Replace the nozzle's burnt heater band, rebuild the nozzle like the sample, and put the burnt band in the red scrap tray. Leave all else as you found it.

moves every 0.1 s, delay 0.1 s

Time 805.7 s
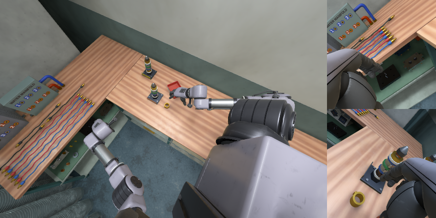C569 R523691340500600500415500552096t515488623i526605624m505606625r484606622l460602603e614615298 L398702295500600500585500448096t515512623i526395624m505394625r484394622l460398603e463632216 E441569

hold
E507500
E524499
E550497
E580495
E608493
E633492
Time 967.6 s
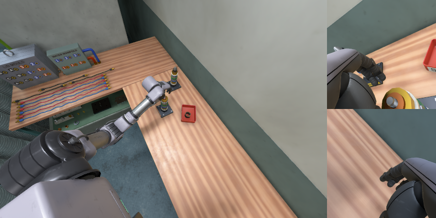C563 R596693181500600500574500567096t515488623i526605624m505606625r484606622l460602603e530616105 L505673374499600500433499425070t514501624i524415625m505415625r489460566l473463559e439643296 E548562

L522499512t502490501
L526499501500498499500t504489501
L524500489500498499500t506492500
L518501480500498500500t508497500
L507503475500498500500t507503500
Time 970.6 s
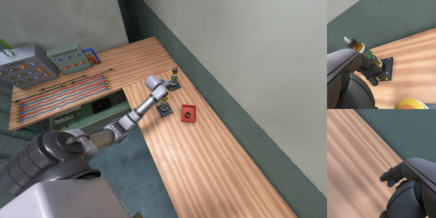C563 R596693181500600500574500567096t515488623i526605624m505606625r484606622l460602603e530616105 L507674379500600500448500415067t508497623i524415625m505415625r489460566l473463559e448643295 E548562

L522501485t508495501
L516502477499497500500t510500501
L502503473t509506501
L490503475500498500500t506509501
L480503482500498500500t502512501
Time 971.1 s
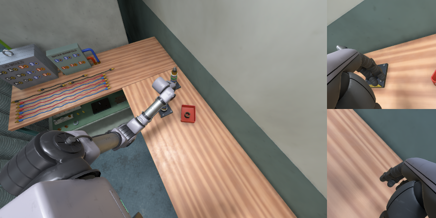C563 R593696178500600500574500567096t515488623i526605624m505606625r484606622l460602603e526619102 L512677369500600500450500413054t519484624i524415625m505415625r489460566l473463559e449650286 E548562

L475503491500498500500t497512500
L475501503500498501500t494509499
L478500514t493504499
L487499522500499500500t493500499
L497500525500498500500t494496500
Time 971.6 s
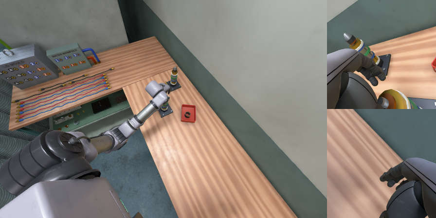C563 R596693181500600500574500567096t515488623i526605624m505606625r484606622l460602603e530616105 L503675371500600500453500412070t518501624i524415625m505415625r489460566l473463559e441646291 E548562

L510499522t496494500
L519499516500498500500t499493500
L524499505t502492501
L525500495500498499500t506493501
L522501483500498499500t510494501
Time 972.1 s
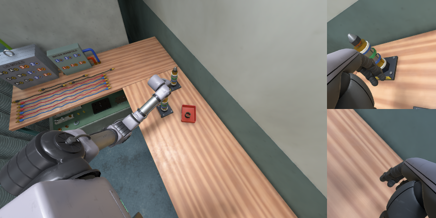C563 R596693181500600500574500567096t515488623i526605624m505606625r484606622l460602603e530616105 L508675380499600499455499411065t506496623i524415625m505415625r489460566l473463559e449644295 E548562

L516501475500497499500t514497502
L506502471t515505502
L495504470499496499500t515514502
L480504480t510519501
L473504491499497501500t504523501
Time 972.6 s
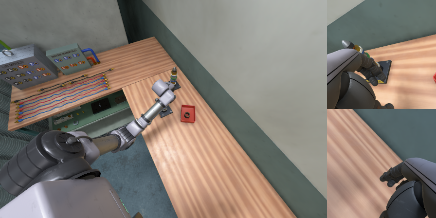C563 R593696178500600500574500567096t515488623i526605624m505606625r484606622l460602603e526619102 L509677367501600500458501409048t522478624i524415625m505415625r489460566l473463559e448651284 E548562

L472503504t499524500
L478500511500498501500t493513499
L493497498500499500500t492505499
L504497480t492498500
L506498480t494492501
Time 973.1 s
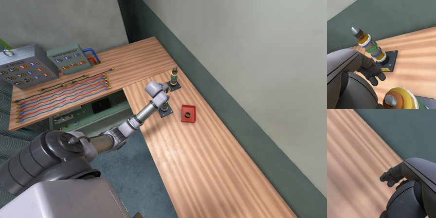C563 R596693181500600500574500567096t515488623i526605624m505606625r484606622l460602603e530616105 L503674369500600500461500408073t519503624i524415625m505415625r489460566l473463559e443648285 E548562

L502499492t497490501
Lt498491500
hold
hold
Lt500499500
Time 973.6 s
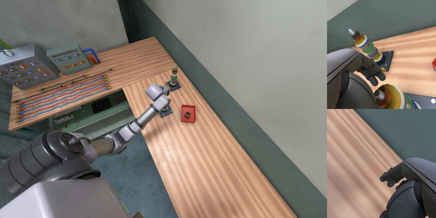C563 R596693181500600500574500567096t515488623i526605624m505606625r484606622l460602603e530616105 L504674365500600500461500408062t515492624i524415625m505415625r489460566l473463559e444649283 E548562

Lt500496500i500503500m500503500
L501501500t500494500i500505500m500505500
L501502500
Lt500495500i500505500m500505500
Lt500496500i500505500m500505500
Lt500496500i500505500m500505500
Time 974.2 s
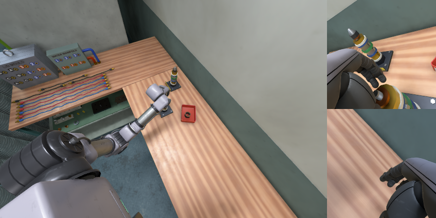C563 R596693181500600500574500567096t515488623i526605624m505606625r484606622l460602603e530616105 L504674365500600500461500408051t515486624i523420625m505420625r489460566l473463559e444649283 E548562

Lt500501500i500505500m500505500
Li500505500m500505500
Li500505500m500505500
Li499505500m500505500
Lt500493500i500504499m500503499
Lt502476496i499511497m500509496r500500498l500500498
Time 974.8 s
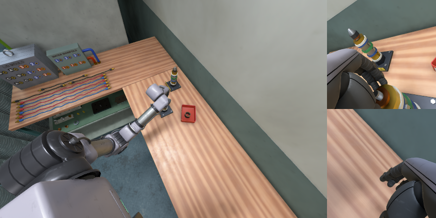C563 R596693181500600500574500567096t515488623i526605624m505606625r484606622l460602603e530616105 L504674365500600500461500408042t515486624i523428626m505429625r489460566l473463559e444649283 E548562

L499500499t503462489i499518494m500516493r500500497
Lt504459486i498521493m500519492r500500497l500500497
Lt504459486i498523493m500521492r500500497
Lr500500497l500500498
Lr500500497l500500498
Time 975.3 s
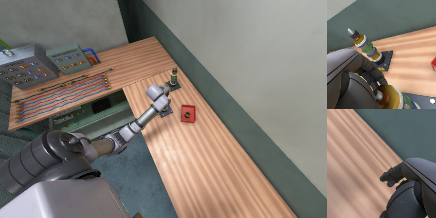C563 R596693181500600500574500567096t515488623i526605624m505606625r484606622l460602603e530616105 L504674365500600500461500408037t515482624i523430625m505429625r489460562l473463556e444649283 E548562

L499500500500507500500r500500497l500500498
L499500500500520500500
L499500500500530500500t503459485r500499497l500499498
L500500500500533500500
L500500499500529500500t498459485l500499498
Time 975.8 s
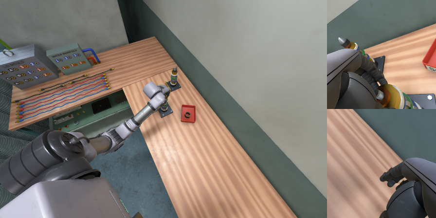C563 R596693181500600500574500567096t515488623i526605624m505606625r484606622l460602603e530616105 L504674365500600500441499420037t519482624i523429625m505431625r489460558l473462554e438647287 E548562

L500500499500521499500t497459485r500499499
L500500499500515499500
L500500499500513500500t496459485r500498499l500499499
L500500500500496500500
Lt495459485l500499499
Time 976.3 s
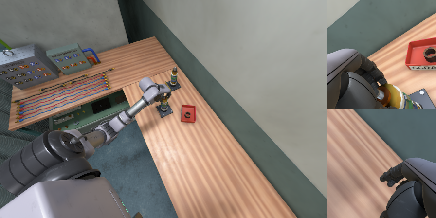C563 R596693181500600500574500567096t515488623i526605624m505606625r484606622l460602603e530616105 L504674365499600500417499445036t520482624i523429625m505431625r488457556l472461551e432644293 E548562

hold
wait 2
Lt498476494i499513497m500512496
L499499501t500498500i500501500m500501500
Lt500501500i500499500m500499500
hold
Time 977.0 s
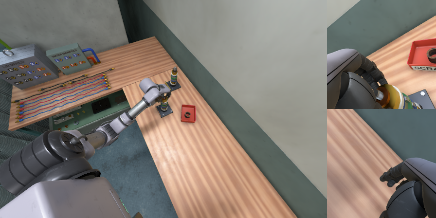C563 R596693181500600500574500567096t515488623i526605624m505606625r484606622l460602603e530616105 L504674365500600500421500438039t518483624i523428626m505429625r488457556l472460551e432644292 E548562

Lt499500500i500500499
L499499501t499500500i500499500m500499500
L497496503t499504500i500496500m500496500
L493493508t498505499i501492500m500491499r500502504l500501504
L485494520i501492500m500493500r500503506
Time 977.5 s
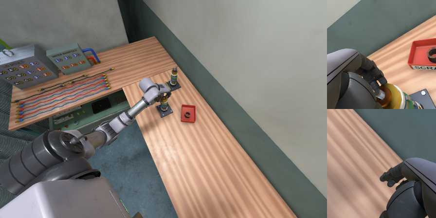C563 R596693181500600500574500567096t515488623i526605624m505606625r484606622l460602603e530616105 L504673365500600500421500439044t517486625i523425626m505427625r488457556l472460551e431644293 E548562

L478499530t498501500i500495500r500502507l500501505
L478516532500499500500t499498500i500499500r500501506l500501505
L482534529501498499500i500502500r500500504
L487545524501497499500t500498500r500500503l500501503
L489549522502497499500
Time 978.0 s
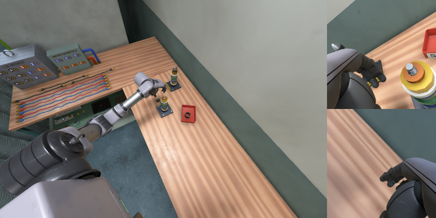C563 R596693181500600500574500567096t515488623i526605624m505606625r484606622l460602603e530616104 L494681380500600500422500438053t515487624i524419625m505420625r489460565l473462558e426638301 E548562

L491547520502497499500
L493544516501497499500
L496532509
L499520503
L500510501501500500500
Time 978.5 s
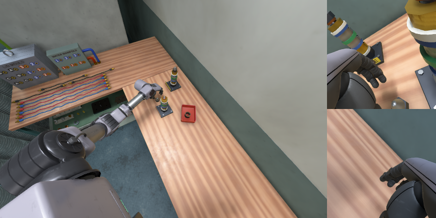C563 R596693181500600500574500567096t515488623i526605624m505606625r484606622l460602603e530616105 L490702389502600501425502434052t515487624i523420626m505420625r489460566l473463559e434639303 E548562

L500504500
hold
hold
L500507499t500498500i500502500m500502500
L500515498500499500500t500495500i500505500m500505500
